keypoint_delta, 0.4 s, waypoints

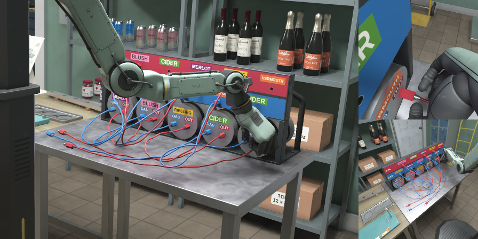R 287 505 1619, 2 85 53, 80 31 -52, 13, tips 22 34 129, 23 80 131, 8 52 89, -13 48 80. Base. Camera 558, 2 25 97, 100 -7 0

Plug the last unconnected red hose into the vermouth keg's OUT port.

R499499499502503495495500500t500500500i500498500m500500499r500500500 B499500499
